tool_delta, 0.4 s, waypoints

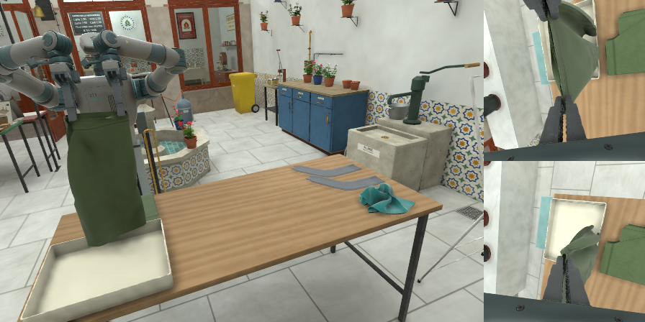R -589 196 941, 14 92 -37, -33 40 86, 6. L -445 201 995, 14 92 -37, -33 40 86, 6. Base. Camera 728, -3 39 92, 100 7 0

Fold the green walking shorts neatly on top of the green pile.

R501497500502500500501 L499497500501500500501 B500500500
